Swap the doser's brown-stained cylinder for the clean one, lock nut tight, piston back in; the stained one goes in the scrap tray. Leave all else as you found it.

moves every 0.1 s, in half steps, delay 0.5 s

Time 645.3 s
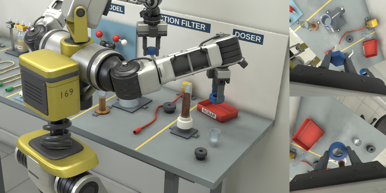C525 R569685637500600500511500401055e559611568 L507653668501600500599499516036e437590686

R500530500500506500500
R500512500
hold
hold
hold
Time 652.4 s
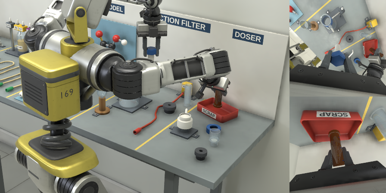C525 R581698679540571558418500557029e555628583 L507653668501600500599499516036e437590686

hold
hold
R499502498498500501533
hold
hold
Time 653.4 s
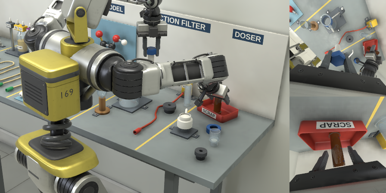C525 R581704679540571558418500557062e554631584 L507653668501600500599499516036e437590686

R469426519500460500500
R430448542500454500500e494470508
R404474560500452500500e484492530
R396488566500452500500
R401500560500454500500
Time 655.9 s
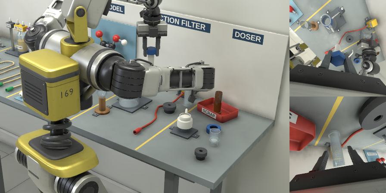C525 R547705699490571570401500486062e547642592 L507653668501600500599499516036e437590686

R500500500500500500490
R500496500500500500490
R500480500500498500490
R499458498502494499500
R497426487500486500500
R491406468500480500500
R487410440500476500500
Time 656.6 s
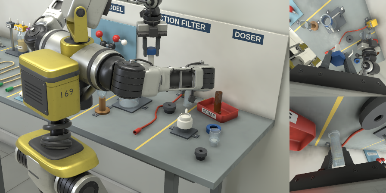C525 R547704699490571570401500486030e547642592 L507653668501600500599499516036e437590686

R484432414500474500500
R483454395500474503500
R481474387500476503500e537484399
R481484384500476500500
R480490382500478500500
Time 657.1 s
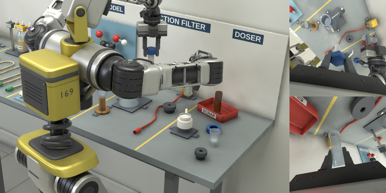C525 R546687694483571568403501475030e552634587 L507653668501600500599499516036e437590686

R482490381498478501500
R481494384498478501500
R483512404498478501500
R485532428498480501500
R492538460498486501500
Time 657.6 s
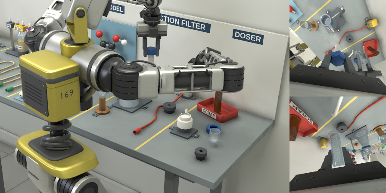C525 R542678665468571563411501454030e563628562 L507653668501600500599499516036e437591686

R498530486500492500500
R500518497
hold
hold
hold
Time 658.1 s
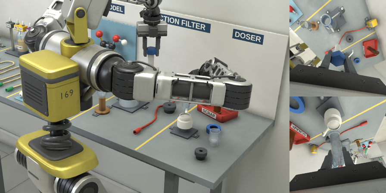C525 R537681639456571556421500438030e563630538 L507653668501600500599499516036e437591686

R500508500
R500516500
R500518500
R500516500
hold
hold
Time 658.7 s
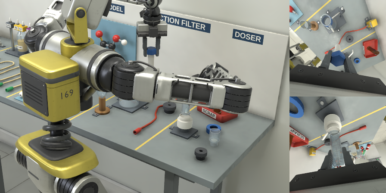C525 R537684639455571555423500436030e563632537 L507653668501600500599499516036e437591686

hold
R500502500500500500540
R500502500500500500540
R500500500500500500532
hold
hold
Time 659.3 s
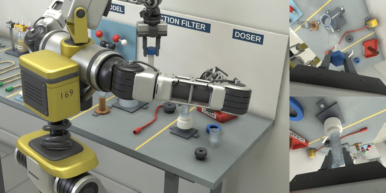C525 R537688639455571555423500436030e563634538 L507653668501600500599499516036e437591686

hold
R500490500
R500474500500498500500
R499450498500494500500e502474499
R502428499499488498500
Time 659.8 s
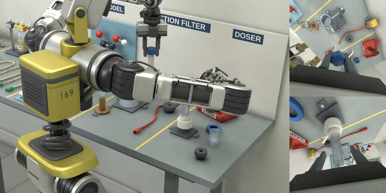C525 R537688639455571555423500436076e563634538 L507653668501600500599499516036e437591686

R521430497488484489500
R554454498471482472500
R581480499461482457500
R594502498457482450500
R595526497457480447500
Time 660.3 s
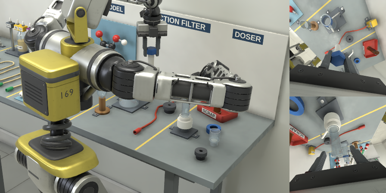C525 R537677638453571552426500433076e563629538 L507652668501600500599499516036e437590686

R592554497461476449500
R575580498472476458500e488500566
R547600499482476473500
R523604499493478485500
R507596499498482494500
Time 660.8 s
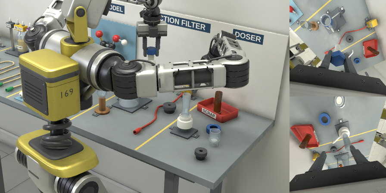C525 R555672638475594521438501422076e563619552 L507653668501600500599499516036e437590686

R503574500500488497500
R500548500502492499500
R500524500500496500500
R500510500500498500500
hold
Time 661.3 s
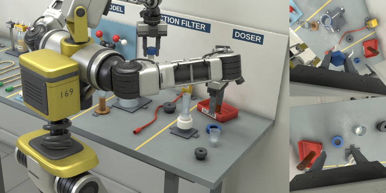C525 R569698637499600500457500410076e561624568 L507653668501600500599499516036e437590686

R499500498
hold
hold
hold
hold
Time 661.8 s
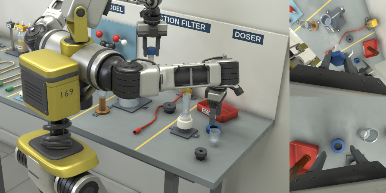C525 R569705638500600500461500408076e561628569 L507653668501600500599499516036e437590686

R500498500
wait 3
R500512500
R500526500
R500540500
R500544500
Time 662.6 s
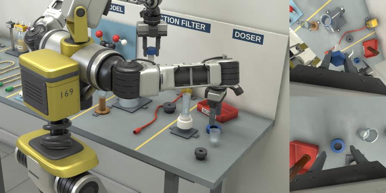C525 R569704637500600500461500408076e561628569 L507653668501600500599499516036e437590686

R500536500
R500522500
R500510500
hold
hold
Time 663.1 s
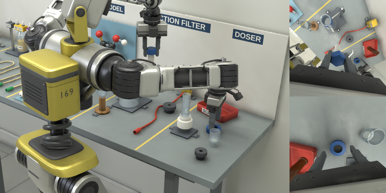C525 R569711637500600500461500408076e560630570 L507653668501600500599499516036e437590686

R500500500500500500467
hold
hold
hold
R500496500500498500500
R500478500500490500500
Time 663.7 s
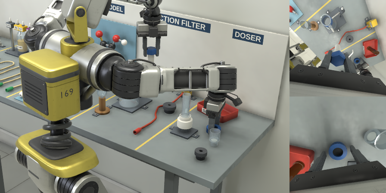C525 R569715637500600500461500408076e560633571 L507653668501600500599499516036e437590686

R500454500500476500500
R500426500500454500500
R499406498500434500500
R496400498500426500500
R489404499498424501500
